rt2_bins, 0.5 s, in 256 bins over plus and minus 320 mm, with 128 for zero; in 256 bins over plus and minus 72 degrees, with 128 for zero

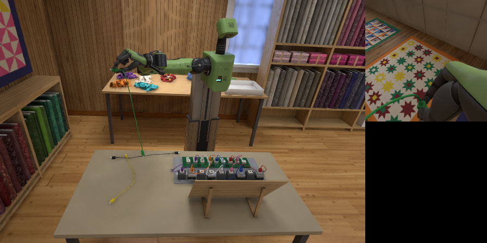R 449 -672 1536, 18 -86 -48, 36 -40 84, 2, tips 15 34 124, 16 58 125, 6 45 62, -10 43 56. Base. Camera 1428 -674 1801, -84 27 -47, 28 96 6

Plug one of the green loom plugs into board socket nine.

0 133 159 156 105 133 148 255 128 128 128 128 128 128 128 128 128 128 128 128 128 128 128
